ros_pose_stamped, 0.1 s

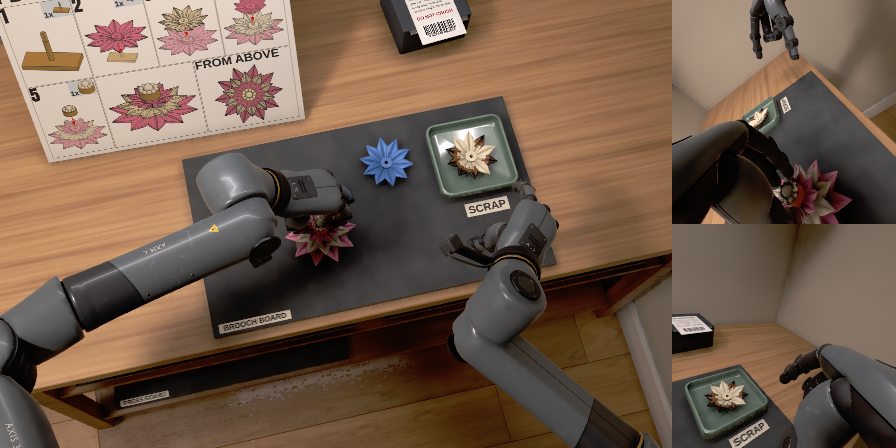R 510 -302 142, 43 11 -90, 60 -78 19, 58, tips 16 -4 124, 28 97 125, 6 44 75, -13 40 66. L 553 -48 86, 1 -3 -100, -24 97 -3, 31, tips 17 -23 124, 26 -70 125, 6 -71 124, -13 -40 66. Camera 128 -9 1280, 33 -5 -94, -12 -99 1
right_pose: {position: {x: 0.5097, y: -0.3019, z: 0.1422}, orientation: {x: 0.915, y: 0.333, z: 0.225, w: 0.020}}
right_gripper: {position: 0.0581}
right_thumb: {thumb_x: 0.0164, thumb_y: -0.0043, thumb_z: 0.1235}
right_index: {index_x: 0.0282, index_y: 0.0969, index_z: 0.1249}
right_middle: {middle_x: 0.0056, middle_y: 0.0437, middle_z: 0.0747}
right_ring: {ring_x: -0.0131, ring_y: 0.0402, ring_z: 0.0663}
left_pose: {position: {x: 0.5527, y: -0.0478, z: 0.0858}, orientation: {x: -0.123, y: 0.992, z: -0.016, w: 0.001}}
left_gripper: {position: 0.0309}
left_thumb: {thumb_x: 0.0165, thumb_y: -0.0230, thumb_z: 0.1236}
left_index: {index_x: 0.0256, index_y: -0.0703, index_z: 0.1247}
left_middle: {middle_x: 0.0056, middle_y: -0.0706, middle_z: 0.1243}
left_ring: {ring_x: -0.0131, ring_y: -0.0403, ring_z: 0.0657}

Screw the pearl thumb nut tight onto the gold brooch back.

right_pose: {position: {x: 0.5098, y: -0.3015, z: 0.1423}, orientation: {x: 0.915, y: 0.333, z: 0.225, w: 0.020}}
right_gripper: {position: 0.0576}
right_thumb: {thumb_x: 0.0165, thumb_y: -0.0043, thumb_z: 0.1235}
right_index: {index_x: 0.0280, index_y: 0.0962, index_z: 0.1249}
right_middle: {middle_x: 0.0056, middle_y: 0.0437, middle_z: 0.0748}
right_ring: {ring_x: -0.0132, ring_y: 0.0402, ring_z: 0.0664}
left_pose: {position: {x: 0.5520, y: -0.0489, z: 0.0857}, orientation: {x: -0.297, y: 0.955, z: -0.021, w: 0.007}}
left_gripper: {position: 0.0308}
left_thumb: {thumb_x: 0.0166, thumb_y: -0.0228, thumb_z: 0.1236}
left_index: {index_x: 0.0252, index_y: -0.0704, index_z: 0.1247}
left_middle: {middle_x: 0.0056, middle_y: -0.0706, middle_z: 0.1251}
left_ring: {ring_x: -0.0132, ring_y: -0.0405, ring_z: 0.0669}
